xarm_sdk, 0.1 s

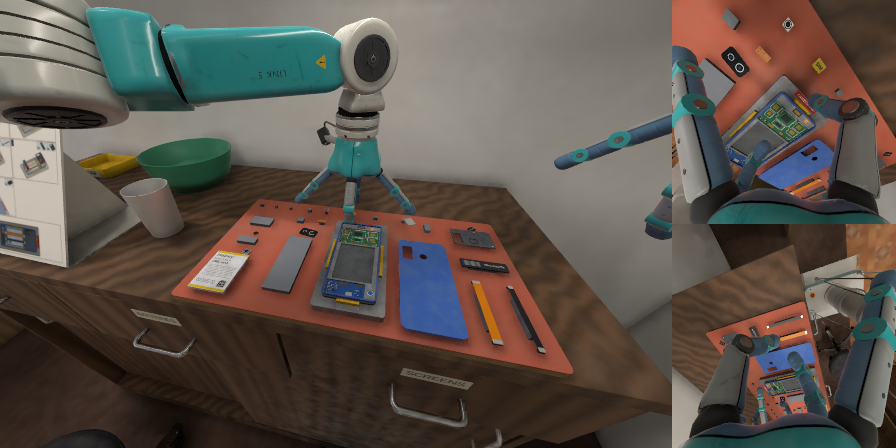R 362 -218 186, 1 1 -100, -46 89 0, 16, tips 0 -15 123, 96 0 109, 0 15 123, -96 0 109. L 488 63 75, 0 0 -100, 100 3 0, 59, tips 0 42 122, 96 0 109, 0 -30 113, -96 0 108. Base. Camera 161 19 292, 78 18 -60, 22 -98 0
right.set_servo_cartesian([361.7, -217.6, 186.3, 179.8, 0.7, -152.3])
right.set_gripper_position(110)
right.move_thumb(0.0, -14.9, 123.1)
right.move_index(96.0, 0.0, 108.8)
right.move_middle(0.0, 14.8, 123.1)
right.move_ring(-95.9, 0.0, 108.8)
left.set_servo_cartesian([487.7, 62.7, 75.3, -179.8, 0.1, 92.0])
left.set_gripper_position(395)
left.move_thumb(0.0, 41.9, 122.3)
left.move_index(96.1, 0.0, 108.7)
left.move_middle(0.0, -30.1, 112.8)
left.move_ring(-96.3, 0.0, 108.4)
base.move(0.0, 0.0, 0.0)

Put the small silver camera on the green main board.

right.set_gripper_position(108)
right.move_thumb(0.0, -14.8, 123.1)
right.move_index(96.6, 0.0, 108.8)
right.move_middle(0.0, 14.3, 123.6)
right.move_ring(-96.5, 0.0, 108.8)
left.set_servo_cartesian([496.1, 70.5, 74.8, -179.8, 0.1, 92.5])
left.set_gripper_position(274)
left.move_thumb(0.0, 31.9, 113.3)
left.move_index(96.3, 0.0, 108.4)
left.move_middle(0.0, -20.2, 111.8)
left.move_ring(-96.7, 0.0, 108.5)
